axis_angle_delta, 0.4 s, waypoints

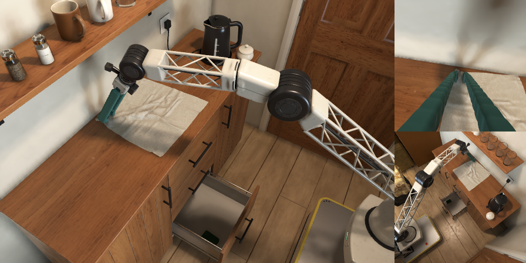R 1324 300 793, 50 2 -87, 4 -100 0, 21. Camera 513 942 1822, 31 -57 -76, -86 -51 3

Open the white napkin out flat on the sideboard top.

position: -4.0 -1.8 5.1; rotation: 0.08 0.93 0.37 1.4; gripper: 7.4
